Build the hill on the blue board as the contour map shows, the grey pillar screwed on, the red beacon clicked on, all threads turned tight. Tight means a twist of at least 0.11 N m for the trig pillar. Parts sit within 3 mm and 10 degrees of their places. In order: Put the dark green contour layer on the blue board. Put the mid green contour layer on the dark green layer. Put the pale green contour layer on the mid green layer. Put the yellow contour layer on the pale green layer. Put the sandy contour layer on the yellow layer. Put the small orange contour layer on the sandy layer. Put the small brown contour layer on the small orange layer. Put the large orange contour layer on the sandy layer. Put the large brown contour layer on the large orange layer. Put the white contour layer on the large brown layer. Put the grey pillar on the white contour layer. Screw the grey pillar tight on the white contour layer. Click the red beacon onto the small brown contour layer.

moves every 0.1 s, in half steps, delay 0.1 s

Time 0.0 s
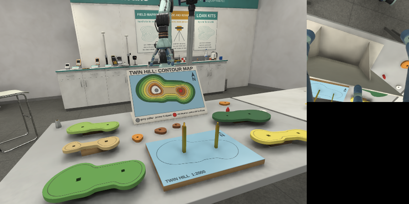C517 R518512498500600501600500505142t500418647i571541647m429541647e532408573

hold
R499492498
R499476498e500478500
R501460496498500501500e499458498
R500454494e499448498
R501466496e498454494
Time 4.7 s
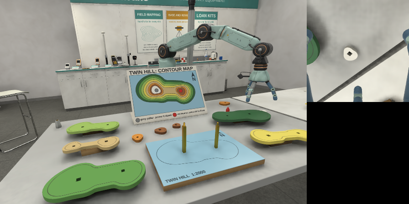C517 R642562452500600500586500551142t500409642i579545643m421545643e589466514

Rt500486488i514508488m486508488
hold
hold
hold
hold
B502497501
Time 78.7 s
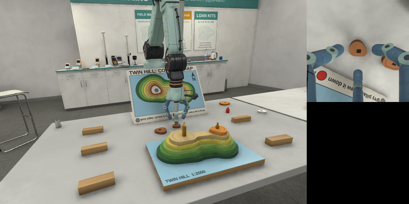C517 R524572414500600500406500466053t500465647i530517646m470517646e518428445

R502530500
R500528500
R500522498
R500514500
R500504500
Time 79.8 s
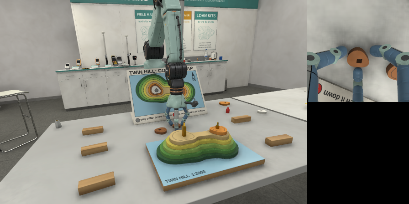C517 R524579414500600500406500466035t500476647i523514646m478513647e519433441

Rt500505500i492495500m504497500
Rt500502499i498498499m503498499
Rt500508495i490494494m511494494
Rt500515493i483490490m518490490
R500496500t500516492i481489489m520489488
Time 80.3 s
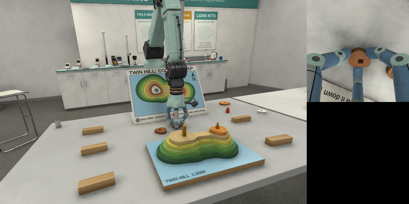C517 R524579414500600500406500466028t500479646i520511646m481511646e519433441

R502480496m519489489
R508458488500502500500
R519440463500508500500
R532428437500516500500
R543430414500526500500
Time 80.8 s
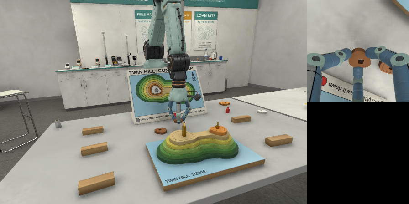C517 R528566406500600500404500472027t500480646i520511646m481511646e519427447

R550440400500534500500
R554446392500538498500
R554450390500540498500
R552454394500536500500
R548458406500528500500
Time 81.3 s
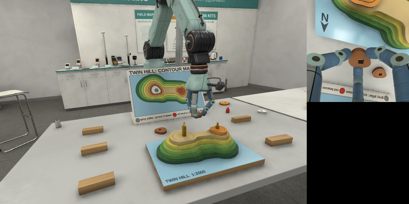C517 R542551377500600501400500506027t500480646i520511646m481511646e524434442

R537468427498516500500
R522480451498508500500
R511488476
hold
Rt500515493i480490490m518488490
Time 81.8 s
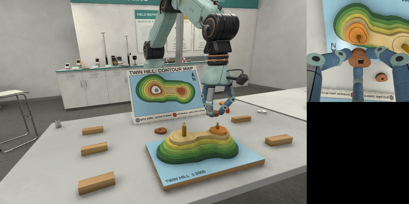C517 R548546365500600500401500515027t500480646i520511646m481511646e526441438

hold
R502500498
R506502490498502498500
R509504482500504498500
R511508478500506500500
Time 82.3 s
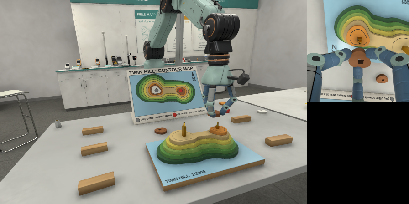C517 R549546363500600500401500516027t500480646i519512646m481511646e527443437

R509510480500506500500
R507512486500506500500
R504512492
R502518496
R500520498
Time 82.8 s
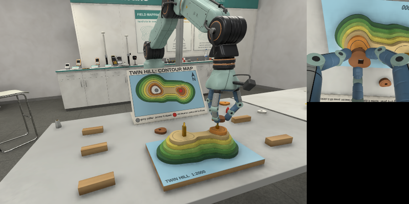C517 R551550360500600500402500520027t500480646i519512646m481511646e528448434

R500520500
R500522500
R500522500
R500520500
R500512500
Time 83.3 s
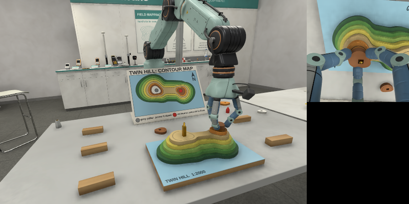C517 R551556360500600500402500520027t500480646i519512646m481511646e528451433

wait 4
Rt500508497i490494496m510494496
Rt500501500i499500500m501500500
Rt500498500i502501500m498501500
Rt500496500i503502500m497502500
Rt500489500i509505500m491505500
Rt500477500i519511500m482510500
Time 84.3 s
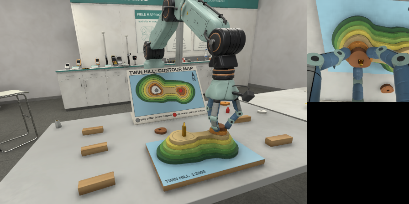C517 R551556360500600500402500520034t500476646i522513646m478512646e528452433

Rt500482500i515508500m485509500
Ri509505500
hold
hold
R502490504
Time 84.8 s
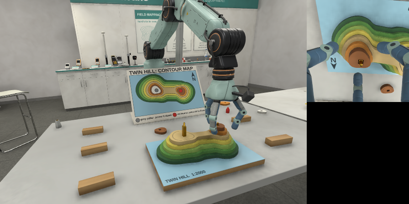C517 R551556360500600500402500520072t500456647i538522646m462522646e528452433

R504470510
R513452530500496500500
R528442557500490500500
R541448582500482500500
R548462602500476500500
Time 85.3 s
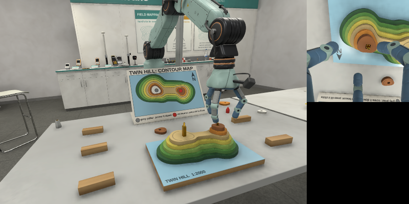C517 R555546369500600499401501515072t500456646i538522646m462522646e530437442

R552474610502474500500
R554484614502472502500
R554492614502470502500
R554496614502468500500
R554498614502466500500
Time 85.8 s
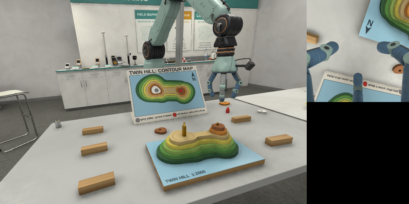C517 R570540399500600499401500488072t500456646i538522646m462522646e536421459

R557502616502464500500
R556504614502464500500
R554506612502464500500
R554510614502464500500
R556514614502464500500
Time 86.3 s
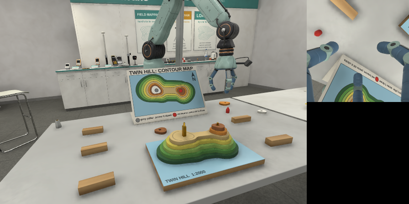C517 R585541431500600499410499455072t500456646i538522646m462522646e542415474

R556516612502464498500
R554522612502466498500
R554528610502468500500
R554536610502468500500
R552546608502470500500
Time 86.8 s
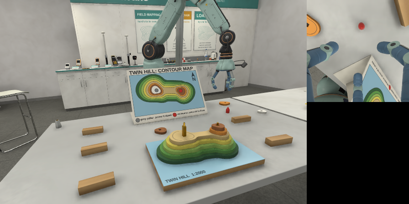C517 R600547462500600499430499429072t500456646i538522646m462522646e553416486

R550556602502472500500
R548562592502474498500
R541570580502478498500
R528566557500486498500
R517554531500492498500
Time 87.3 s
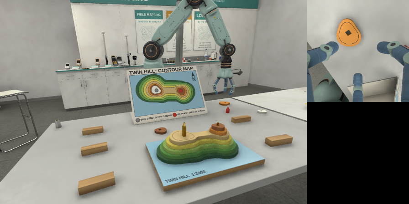C517 R612564487500600499449499414072t500456646i538522646m462522646e569427495

R506534512
R500516504
R500504500
hold
hold
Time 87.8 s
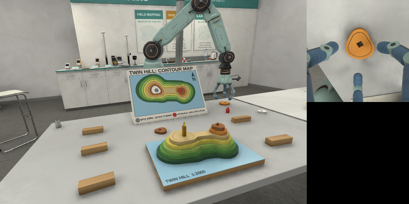C517 R613570489500600499451500413072t500456646i538522646m462522646e572430495

R504512496
R506524494
R506528496
R504528496
R502528498500498500500
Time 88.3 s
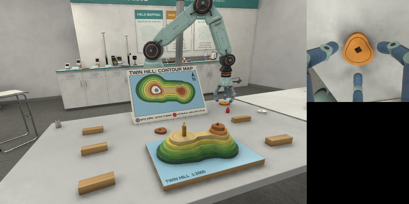C517 R614575488500600499451500413072t500456646i538522646m462522646e576435494

R500524500
R500514500
hold
hold
Rt500506500i495497500m505497500
Rt500512500i490494500m510494500
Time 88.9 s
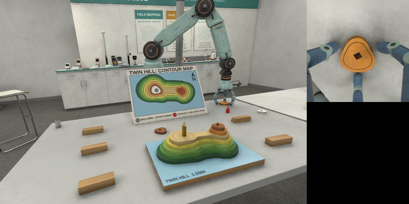C517 R614579488500600500451500413070t500457647i537522647m463522646e577437493

Rt500512500i490494500m510494500
Rt500507500i491495500m510494500
Rt500504499i495497499m505497499
R500500500t500510496i487492495m513492495
Rt500516494i480488491m520488491
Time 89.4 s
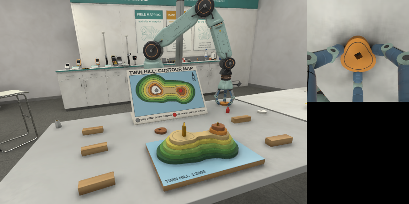C517 R614579488500600500451500413052t500467646i529517647m470517647e577437493

hold
R500496500
R498482496
R492462490
R477444475500502500500
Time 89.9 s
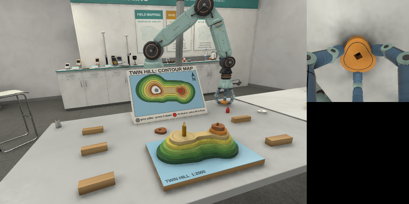C517 R614575487500600499451500413051t500467646i529516646m471517646e575434493

R462432455
R449432436500504500500
R437436420500506502500
R431444413500506502500
R428450409500504502500
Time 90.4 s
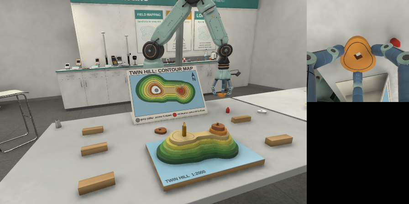C517 R599557469501600500448500415051t500467646i529516646m471517646e557419485

R428456409500506502500
R426460407500506502500
R426464407500506502500
R424468405498506502500
R424474403498508500500
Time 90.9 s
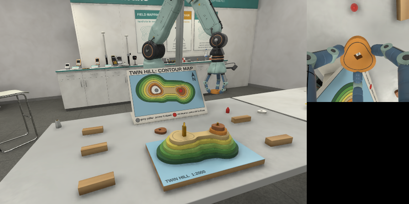C517 R579546444501600500443501418051t500467646i529516646m471517646e540412477

R422482403498508502500
R422490401498506502500
R424496401500506502500
R422498401500508502500
R420500401498508502500
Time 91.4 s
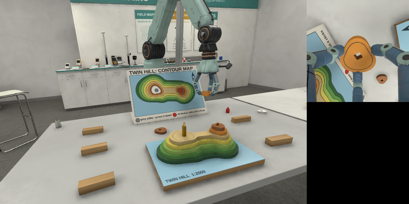C517 R558543418501600501438501422051t500467646i529516646m471517646e529414466

R420502401498506502500
R422502401498506502500
R424502401498506502500
R422502401498506500500
R422500403498506500500
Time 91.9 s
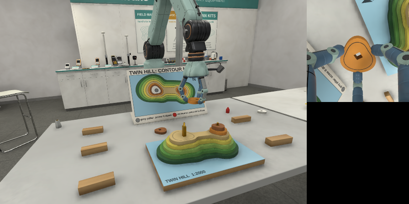C517 R536544391501600500433501426051t500467646i529516646m471516646e519422452

R422500403498506502500
R428502409500504502500
R435502418500504502500
R452500440
R468500459
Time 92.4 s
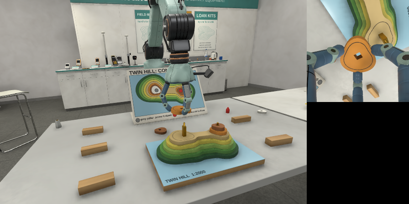C517 R518544368500600501430501428051t500467646i529516646m471516646e511433440

R485500479
R494500494498500500500
hold
hold
R508502488
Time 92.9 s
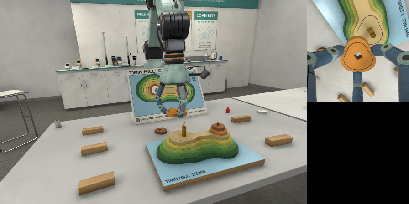C517 R516544365500600500430500429051t500467646i529516646m471516646e510435439

R513502473
R515504467500502500500
R513508469
R509512478
R505514486
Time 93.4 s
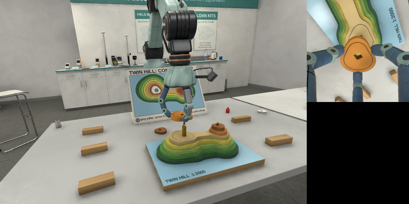C517 R519545358500600500429500429051t500467646i529516646m471516646e512442435

R504516494
R502518498
R500520500
R500522500
R500522500
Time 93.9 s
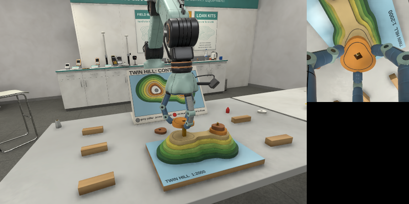C517 R520551357500600500429500429051t500467646i529516646m471516646e512445433

R500526500
R500530500
R500530500
R500526500
R500520500
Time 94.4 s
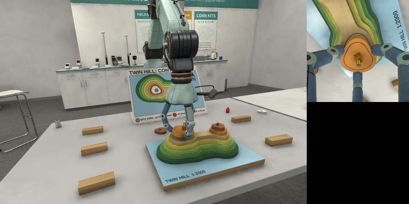C517 R520558357500600500429500429051t500467646i529516646m471516646e512449431

R500512500
hold
hold
R500502500500502500500t500508498i490495497m510494497
Rt500499500i499500500m501500500
Rt500498500i502501500m498501500
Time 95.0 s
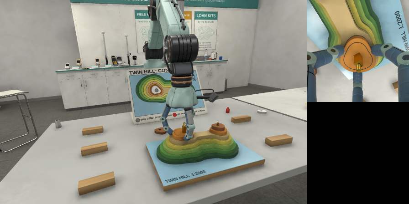C517 R520559357500600500429500430051t500467646i529516646m471517646e512450430

Rt500496500i503502500m496502500
Rt500494500i505503500m494503500
Rt500494500i505503500m493504501
Rt500497500m493504501
Ri501501500m494504501
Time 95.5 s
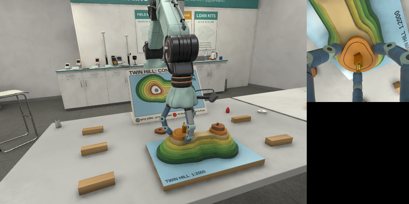C517 R520559357500600500429500430064t500459646i535520646m466519646e512450430

R498492500m497502501
R498470502m501500500
R498446510500504500500m502499500
R495428520500512500500m502499500
R487428537500522500500
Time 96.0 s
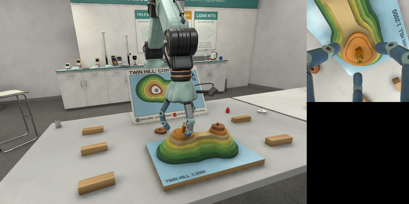C517 R519551359500600500427500431067t500459646i535520646m463521647e512442434

R482438557500528500500
R475460577502534500500
R470484595502540500500
R466510603502544500500
R468532603502546500500
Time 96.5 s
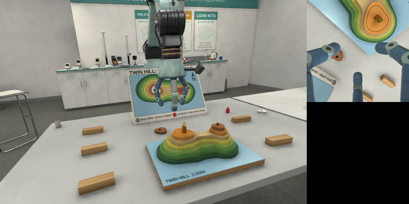C517 R512541381500600499408500462066t500459646i535520646m464521647e508423449

R471554591502546500500
R475576575502544500500
R480590559502540500500
R488590541500532500500
R493576526500522500500
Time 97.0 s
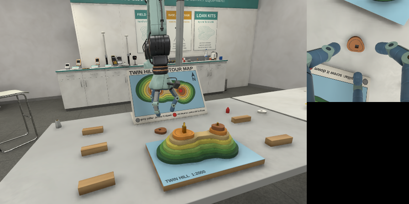C517 R506561401500600500400500500066t500459646i535520646m464521647e506425447

R497556514500512500500
R498534504
hold
R500502500
hold
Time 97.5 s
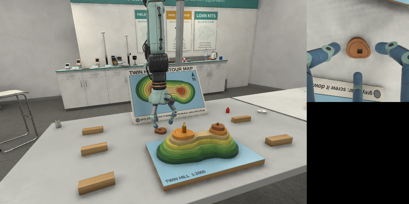C517 R505570402500600500400500505066t500459646i535520646m464521647e505429443

hold
R500512500
R500524502500502500500
R500530500
R500530500
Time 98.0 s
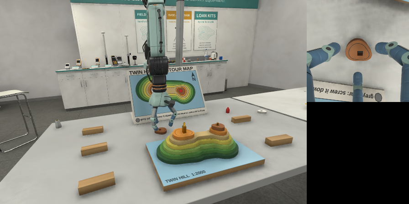C517 R505575403500600500400500506066t500459646i535520646m464521647e506432440

R500528502
R500524500
R500514500
R500504500
hold
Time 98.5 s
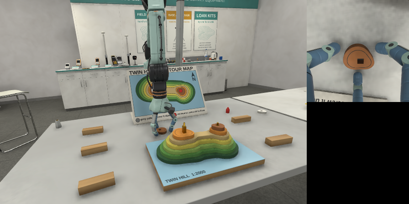C517 R505579403500600500400500506066t500459646i535520646m464521647e506436438

hold
Rt500511500i490494500m510494500
hold
Rt500512500i490494500m511494500
Rt500507500i493497500m507496500
Rt500504499i494497498m506497498
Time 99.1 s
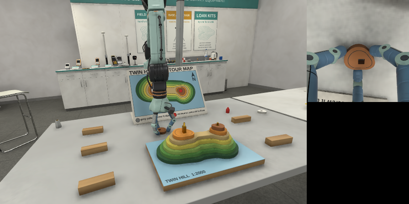C517 R505579403500600500400500506043t500471647i525515647m474515647e506436438

Rt500509496i487493494m513492494
Rt500515494i480488490m520488490
Rt500515494
R502490498
R504470494m519490491
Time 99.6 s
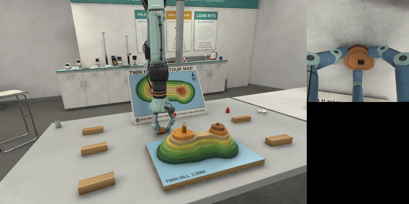C517 R505578402500600500400500506040t500472646i524513646m475514646e506436438

R510454488500488500500
R515448479500462500500
R519450473500438500500
R521456473500422502500
R521464471500414502500
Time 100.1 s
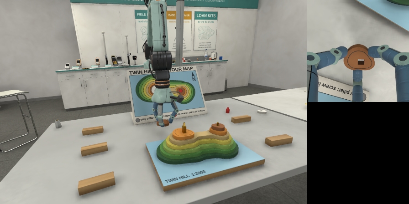C517 R510565397500600499407500464040t500472646i524513646m475514646e508429444

R519470471502412500500
R519472471502412500500
R521476473500412500500
R521478473500412500500
R519478473500410500500
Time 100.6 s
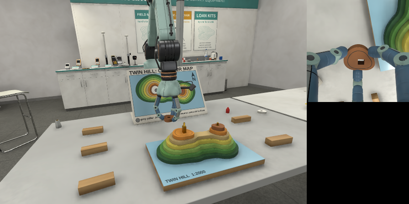C517 R515558389500600500464500407040t500472646i524513646m475514646e510428445

R519478471500410500500
R519480473500412500500
R521480473500412500500
R521478471500412500500
R521478469500412500500
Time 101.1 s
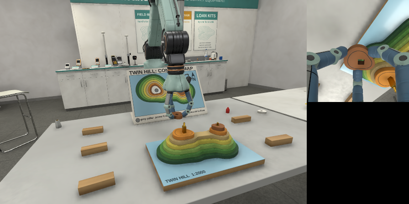C517 R521552382500600500546500411040t500472646i524513646m475514646e513429444

R523478469500412500500
R525476467498414500500
R525474467498420500500t500515494i482489492
R523476469500436500500
R521478471500462500500
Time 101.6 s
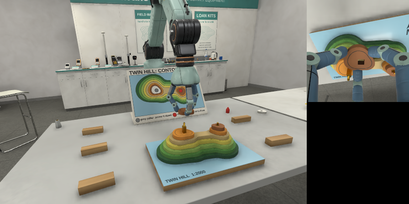C517 R527545373500600500594500467040t500472646i524513646m476514646e515431442

R515484479500482500500
hold
hold
R500500500
hold
R496500492
